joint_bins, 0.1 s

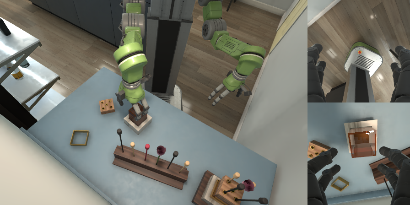R joints -5 9 66 38 119 148 78, 576 -152 990, 1 -1 -100, 68 74 0, 75, tips 18 -46 146, 18 45 147, -18 45 147, -18 -46 147. L joints 15 -32 72 71 121 146 -137, 414 285 906, 0 -1 -100, 44 -90 0, 126, tips 18 74 147, 18 -74 147, -18 -74 147, -18 74 147. Torso joints 739. Base. Camera 944 -91 1580, -56 3 -83, -5 100 7

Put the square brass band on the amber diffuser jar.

136 138 116 129 130 124 138 152 128 128 128 128 128 128 128 128 128 128 128 128 128 128 128 128 128 128 128 255 128 128 128 128 128 128 128 128 128 128 128 128 128 128 128 128
